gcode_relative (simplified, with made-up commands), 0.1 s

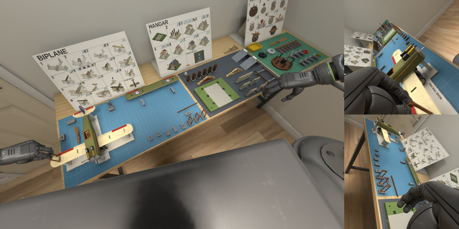R 301 -449 1046, 0 0 -100, 50 87 -1, 50, tips 13 8 104, 20 70 105, 5 70 105, -8 34 55, -18 33 50. L 297 431 933, 8 -5 -100, -29 95 -7, 0, tips 12 -35 104, 21 -44 106, 5 -45 105, -9 -36 47, -18 -35 43. Base. Head -12 62. Camera 114 -14 1424, 46 -10 -88, -22 -98 0

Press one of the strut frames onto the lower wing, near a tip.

T1 G91 G1 X0.0 Y0.0 Z0.0 A0.0 B0.0 C0.0 S50.3
T2 G91 G1 X-0.6 Y-0.1 Z-0.6
